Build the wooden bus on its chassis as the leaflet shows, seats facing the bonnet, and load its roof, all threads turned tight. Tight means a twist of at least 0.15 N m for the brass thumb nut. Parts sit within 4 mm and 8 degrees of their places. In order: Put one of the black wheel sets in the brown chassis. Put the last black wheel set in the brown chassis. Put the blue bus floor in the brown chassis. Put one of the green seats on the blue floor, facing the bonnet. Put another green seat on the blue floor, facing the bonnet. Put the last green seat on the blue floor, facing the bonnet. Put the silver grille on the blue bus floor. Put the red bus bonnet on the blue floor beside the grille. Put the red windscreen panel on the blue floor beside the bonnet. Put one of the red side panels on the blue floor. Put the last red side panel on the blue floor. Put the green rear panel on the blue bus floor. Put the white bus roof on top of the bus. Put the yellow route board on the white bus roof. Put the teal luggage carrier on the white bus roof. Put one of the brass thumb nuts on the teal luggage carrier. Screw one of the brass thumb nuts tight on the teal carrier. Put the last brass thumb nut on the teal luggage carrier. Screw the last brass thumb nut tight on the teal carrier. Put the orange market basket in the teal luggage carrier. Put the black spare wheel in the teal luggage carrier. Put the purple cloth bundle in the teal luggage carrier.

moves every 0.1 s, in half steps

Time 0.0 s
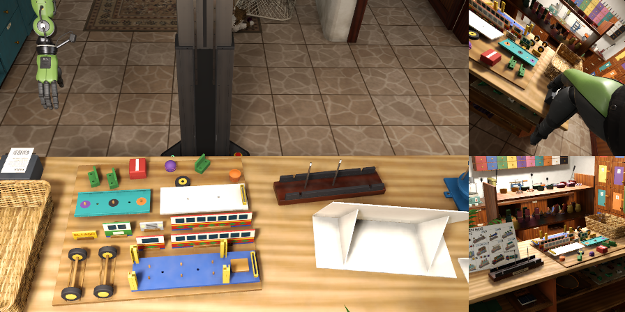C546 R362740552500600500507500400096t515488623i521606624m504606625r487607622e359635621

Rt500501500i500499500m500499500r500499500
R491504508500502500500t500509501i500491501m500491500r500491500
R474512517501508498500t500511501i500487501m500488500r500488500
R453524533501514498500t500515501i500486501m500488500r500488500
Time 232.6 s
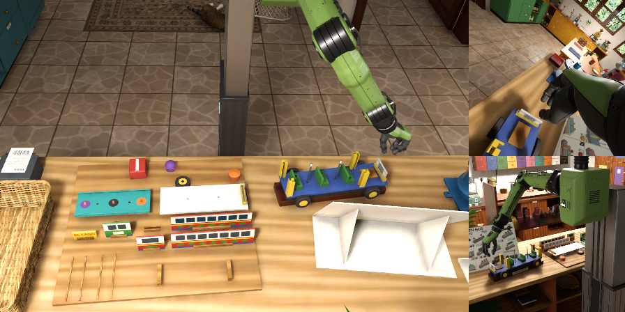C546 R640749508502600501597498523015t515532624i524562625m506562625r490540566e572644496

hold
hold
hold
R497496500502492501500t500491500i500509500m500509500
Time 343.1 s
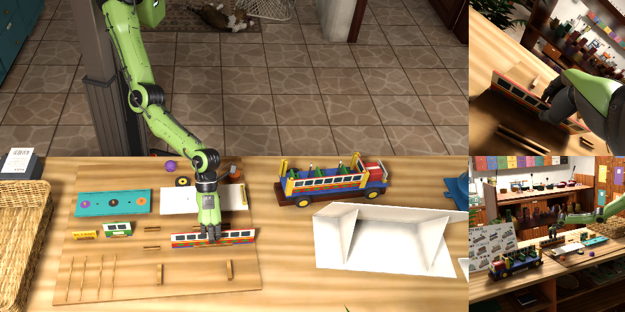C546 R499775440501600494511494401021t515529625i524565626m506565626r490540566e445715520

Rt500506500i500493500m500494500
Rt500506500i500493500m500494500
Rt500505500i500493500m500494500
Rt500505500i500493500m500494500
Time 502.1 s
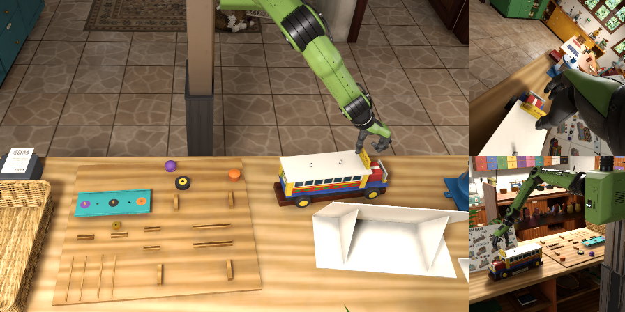C546 R621743503501600497598500521078t513500626i524598623m507588626r489544589e551639499

Rt499465483i497531485m497538486r497585517
Rt500483487i498515490r500560494
Rt501493494m500509494
Rm500505496r501508495
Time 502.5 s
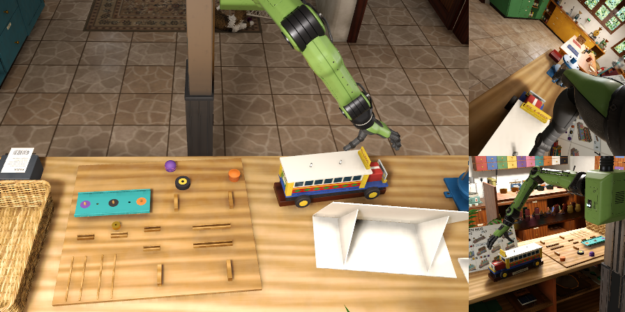C546 R621743503501600496598500521096t514464607i522629607m504627611r487628606e551639499

R507492501501498498500t501505505i499494506m500493506r501495505
R527468500504492498500t500512510i499488510m500488510r500490509
R531454498511486499500t500512509i500488510m500488510r500489509
R503470497521486503500t500510506i500486509m500487508r500488508
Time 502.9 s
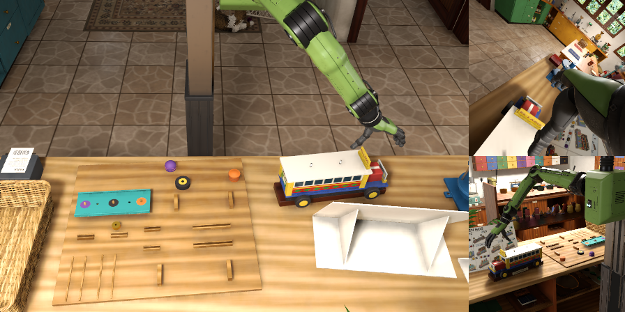C546 R624739503502600499597499525096t515471614i521622614m504620617r487622612e553636500

R473492498526492504500i500488507m500494503r500489507
R473500498519498503500t500504502i500494504m500494503r500495503
Rt500503502i500496502m500497502r500496503
R499500502500500500500t500505503m500497502
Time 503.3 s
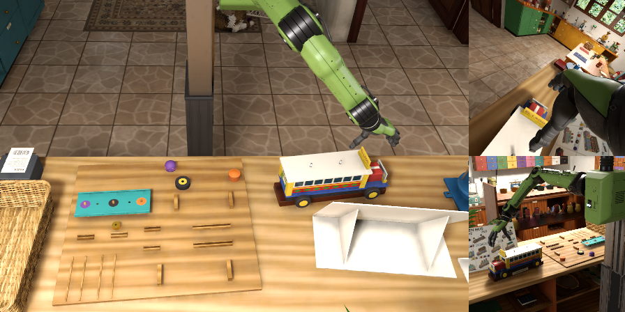C546 R621736502499599513595497530096t515480619i521610622m504610623r487612619e550639499

Rt500502501i500497501m500499500
Rt500495497i500501500m500499500
Rt500502501r500499500 B499500499
Rt500506502i500499500m500498501 B492500494
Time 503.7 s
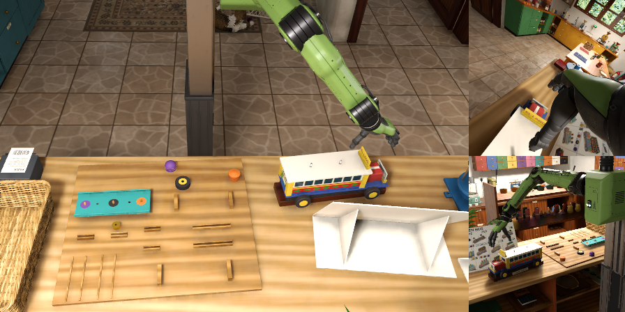C546 R621736503499599513595497530096t515480619i521609623m504609624r488610621e550639499

Rt500512504i500496501m500497501 B481500484
Rt500501500i500499500m500501500 B469501473
R489496498t500499500m500501500 B458501463
Rt500502501i500498501m500499500 B448502457
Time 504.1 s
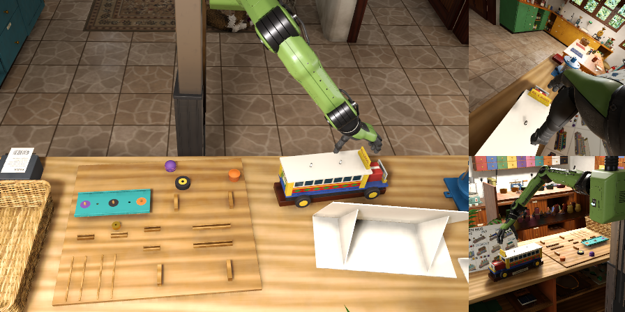C546 R602737495499599513597498523096t515486621i521607623m504608624r488609620e529639496

R490496499t500509503i500495502m500497501 B441503451
B436503447
Rt500495499i500503499m500502499 B434503447
Rm500503499 B433503446
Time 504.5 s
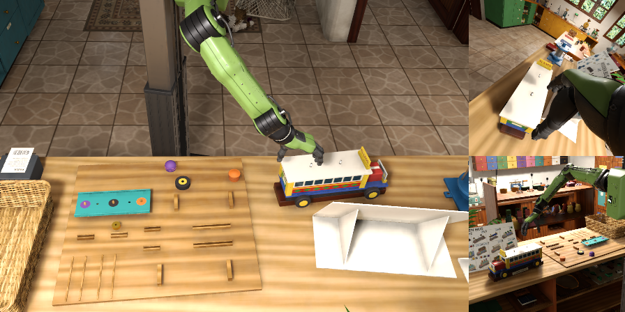C546 R554737482502599513600497509096t515493624i521603624m504606625r488609620e484639494

B434504446
B439503450
B446503457
B454502465
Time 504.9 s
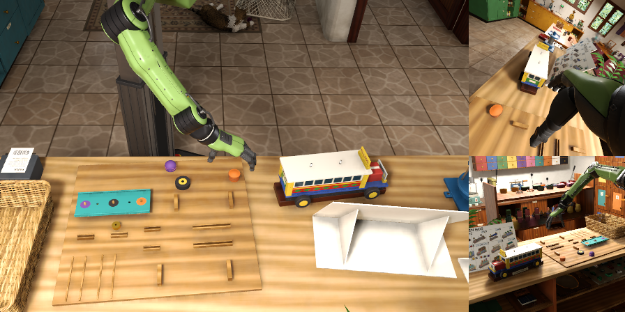C546 R511736478504599513600497495096t515485622i521608623m504608624r488609620e439639500

B464501473
B476501482
R508502499 B488501490
R508502499
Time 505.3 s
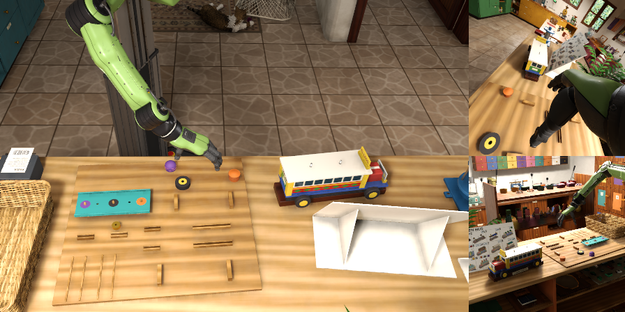C546 R486736478505599512599496487096t515485622i521608623m504608624r488609620e420639504

hold
hold
hold
hold
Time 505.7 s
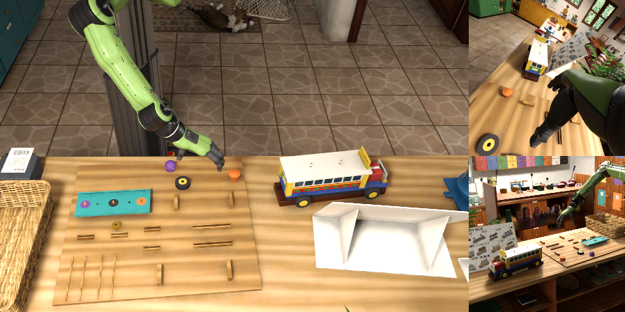C546 R488737478504599512599497487096t515485622i521608623m504608624r488609620e421639504

hold
hold
hold
R493512496500508500500 B500500500
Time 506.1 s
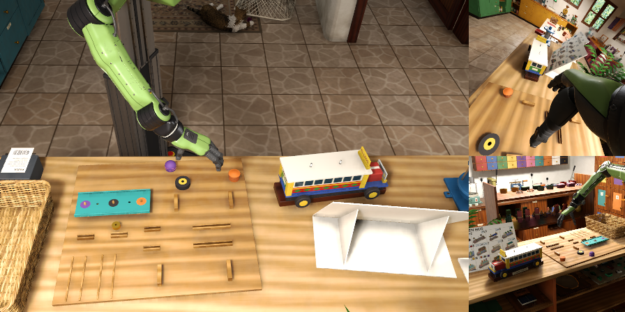C546 R487737478504599512599497487096t515485622i521608623m504608624r488609620e421639504

R478524492500520503500
R462538485502530504500
R452548482502538504500
R446552482499542504500
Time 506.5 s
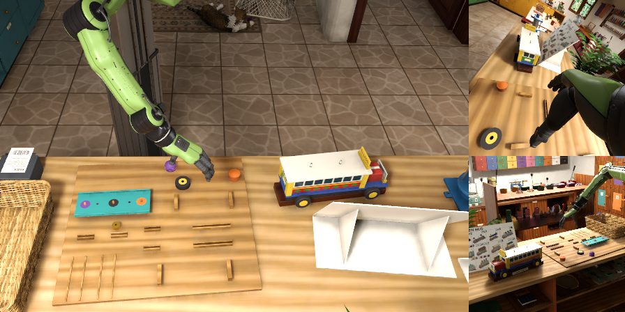C546 R480744475505599512595500468096t515485622i521608623m504608624r488609620e416643505

R442552484498544506500
R438550486498544506500
R434548487499544504500
R431544490499542504500
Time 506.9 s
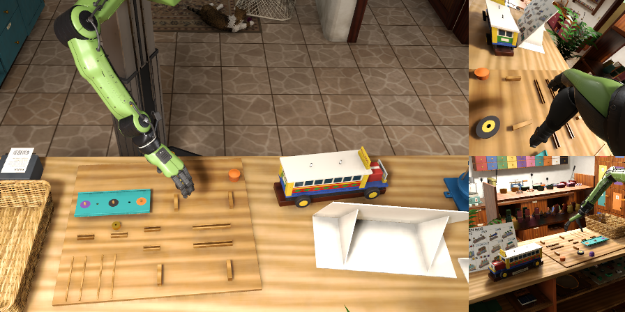C546 R467755471505599510579502439096t515485622i521608623m504608624r488609620e408649507

R430542492498542506500
R429540493496542507500
R428538498495540506500
R425536501495538506500
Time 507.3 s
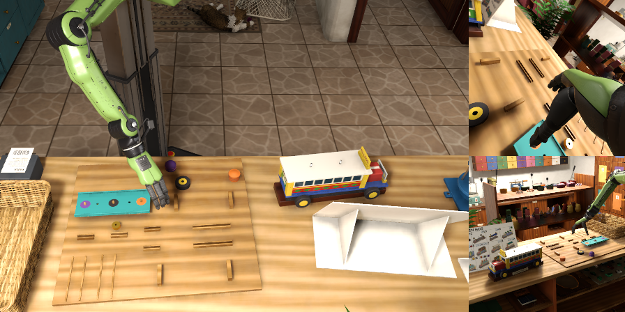C546 R452763470503600506557503418096t515485622i521608623m504608624r488609620e401655510

R422532504495538506500
R422528506495538506500
R423526509495538506500
R421522511493538508500
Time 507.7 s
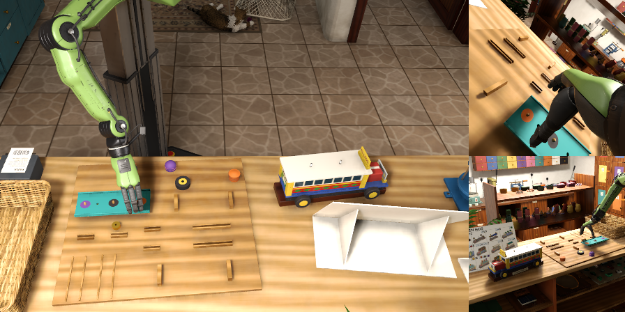C546 R435770470501600502532501405096t515485622i521608623m504608624r488609620e394659514

R423520512493536508500
R437514511493528505500
R454508510496520505500
R475504507497510503500
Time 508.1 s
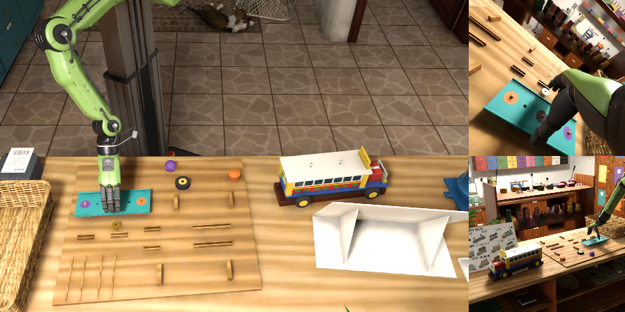C546 R422773472497600498511498401096t515485622i521608623m504608624r488609620e389662517

hold
hold
hold
hold
R500502500e501502498
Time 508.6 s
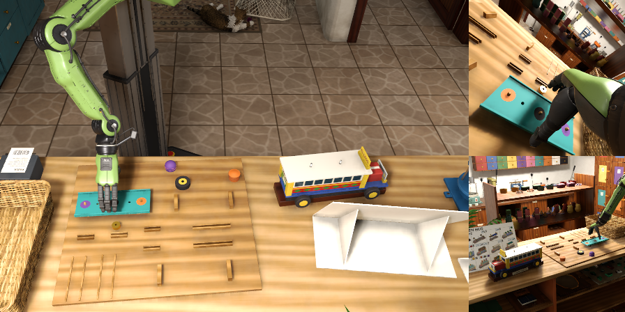C546 R421773472496600497510498400096t515485622i521608623m504608624r488609620e389662518

R500506500e501504498
hold
hold
hold
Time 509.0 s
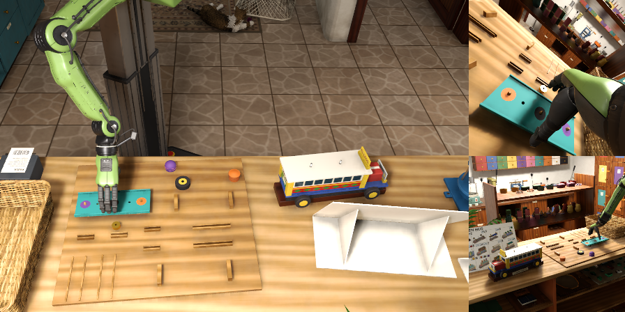C546 R421774472496600497510498400096t515485622i521608623m504608624r488609620e389663518

R500516500500500497500
R498536499500498494500
R499544502500498494500
R502538504
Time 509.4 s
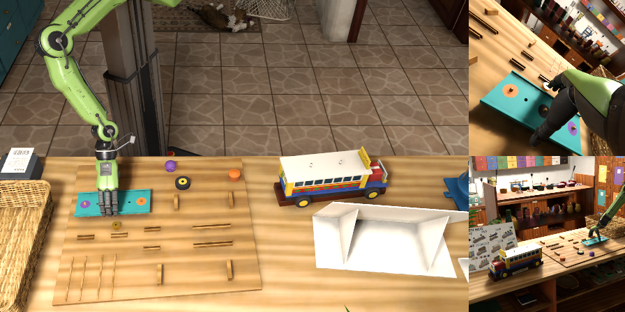C546 R420780473499600497511497401096t515485622i521608623m504608624r488609620e383673525

R504522501500500497500
R504508498
hold
hold
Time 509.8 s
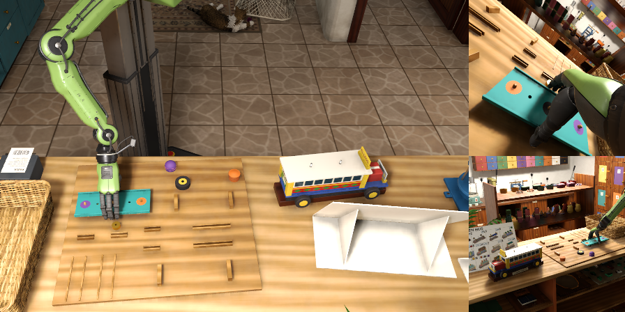C546 R421783473500600497511497401096t515485622i521608623m504608624r488609620e383678528

Rt500505502i500497502m500496501r500496501
Rt500513502i500489502m500488501r500488501
Ri500489502r500489501
Rt500510501i500491501m500488500r500487500
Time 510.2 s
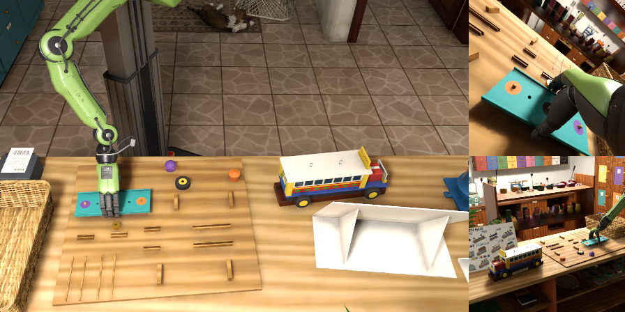C546 R421783473500600497511497401092t515493624i521600625m504601625r488601621e383678528

Rt500503501i500498501m500500501r500498500
Rt500513502i500495501m500499500r500499500
Rt500523502i500491501m500498500r500498501
Rt500527502i500487502m500494500
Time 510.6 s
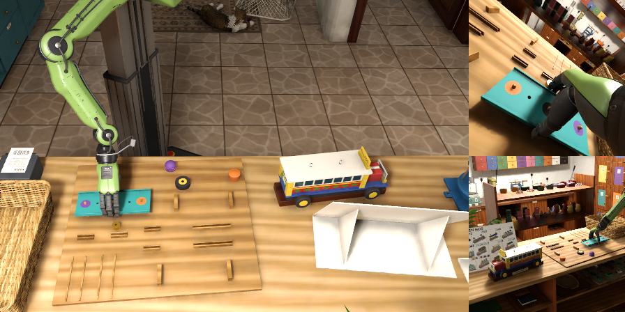C546 R421783473500600497511497401088t515496624i521598625m504599625r487598621e383678528

hold
Rt500525501i500485502m500492500
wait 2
R500496500
R500486500e500486500
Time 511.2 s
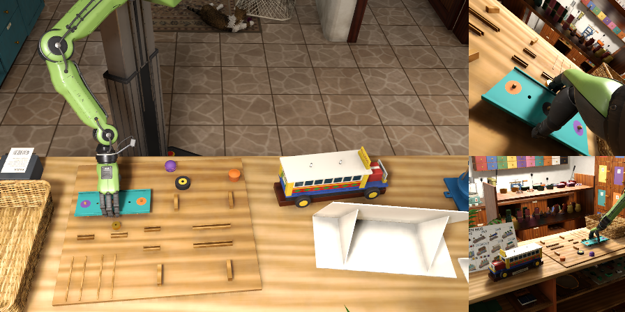C546 R421783473500600497511497401087t515496624i521598625m504598625r487598622e383677527

R502476501e499478502
R502478501e500480503
hold
R500498500t499525501
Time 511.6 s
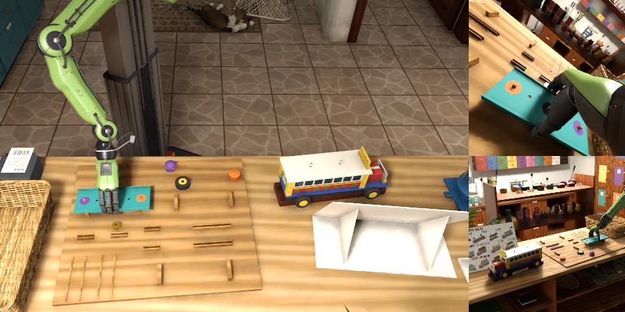C546 R421779473500600497511497401087t515496624i521598625m504598625r487598622e383674528

hold
R500498500
hold
R500494500
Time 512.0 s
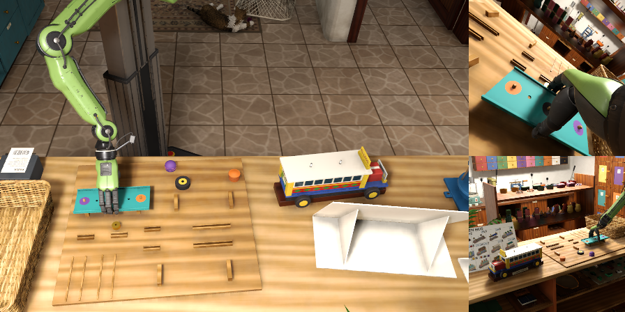C546 R421779473500600497511497401087t515496624i521598625m504598625r487598622e383674527

R498480499499502502500
R500464497499502504500
R505454504499504507500
R517458517498504506500
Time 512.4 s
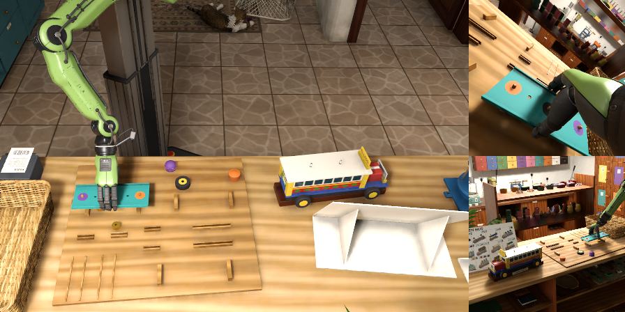C546 R421773472498600496509497400087t515496624i521598625m504598625r487598622e386664521

R539476537500502500500
R559496554500500494500
R571504565498500493500
R579504564497500495500
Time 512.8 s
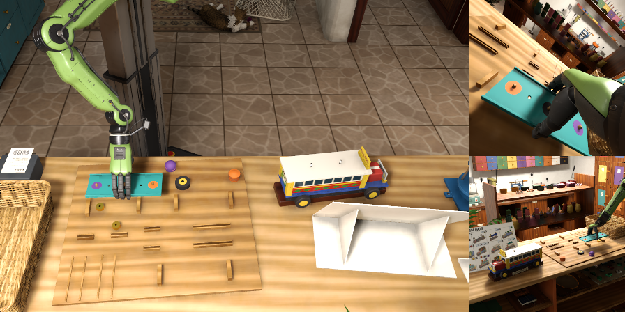C546 R430770480499600496508496400087t515496624i521598625m504598625r487598622e385666522

R586500557497504497500
R592496549498506499500
R598486540500510500500t498525501r501496500
R597476532500512500500
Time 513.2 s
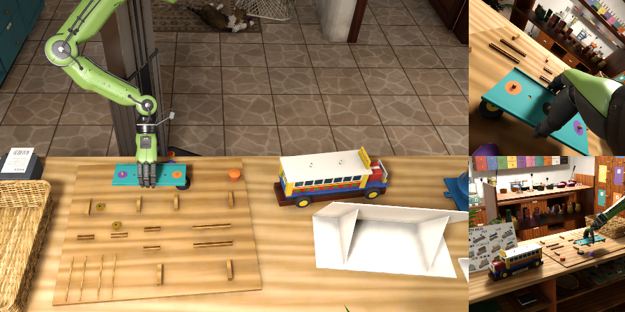C546 R451769493500600493503493400087t515496624i521598625m504598625r487598622e386687534

R596466521501514498500
R594456511503514500500
R589446501502512501500
R585438494502510501500
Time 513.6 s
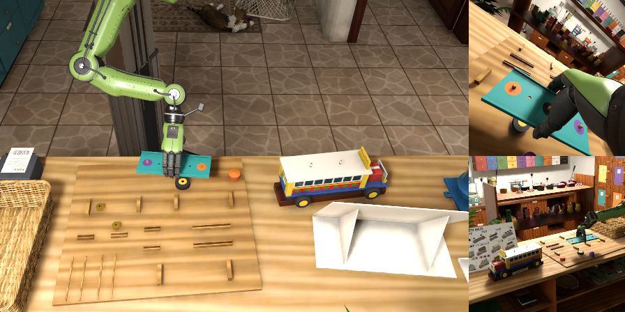C546 R471760496499600495493495400087t514496624i521598625m504598625r488599621e400703539

R577432488502508501500t501525501i499486501r500495501
R570426484500506500500
R561420479
R551420475499500502500
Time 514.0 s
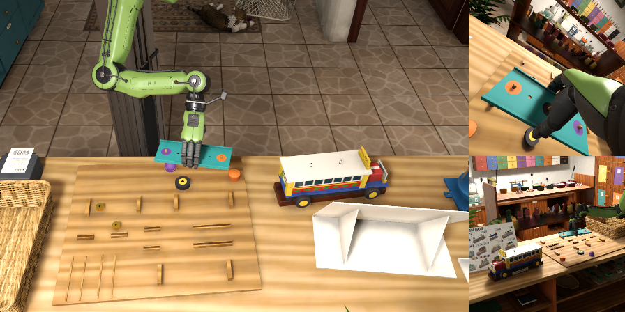C546 R486745493499600495489495401087t514496624i520598625m504598625r488598621e417708536

R537434479499500502500
R522456487497498500500
R508478494
hold
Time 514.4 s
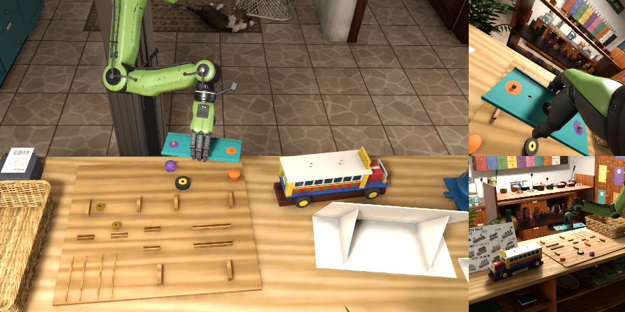C546 R492735490498600493489493401087t514496624i520598625m504598625r488598621e424707533

R498498499500500500500
hold
B502500501
B509500506
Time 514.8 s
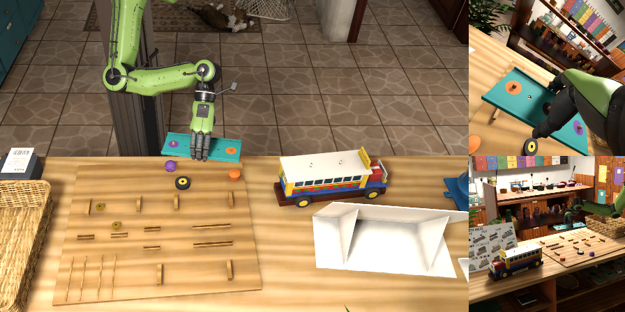C546 R492735490498600493489493401087t514496624i520598625m504598625r488598621e424707533

B521500513
B534501522
B545501529
R513504498 B555502534
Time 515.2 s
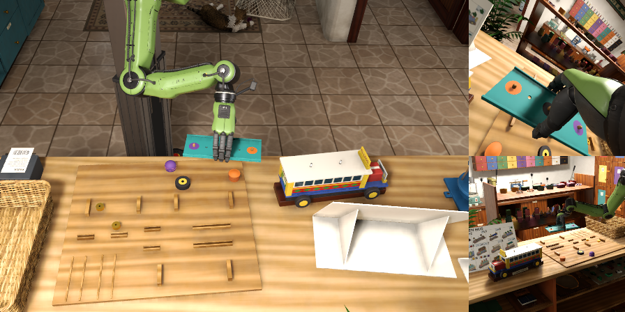C546 R512734489499600493495493400087t514496624i520598625m504598625r488598621e443707528

B561502537
R503498503 B564502540
R500498503 B564502540
B562502540
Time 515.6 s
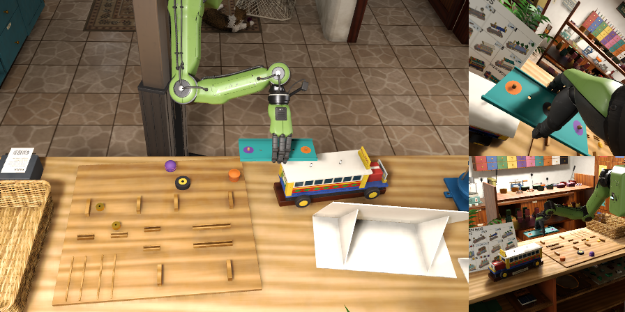C546 R554735491499600493507493400087t514496624i520598625m504598625r488598621e480707522

B556502536
B548501530
B537501522
B524501515
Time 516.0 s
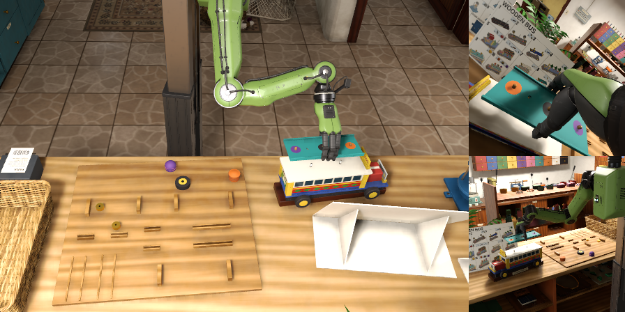C546 R584735495499600493515493401087t514496624i520598625m504598625r488598621e510707520

R490496502 B510500507
hold
hold
R497498500
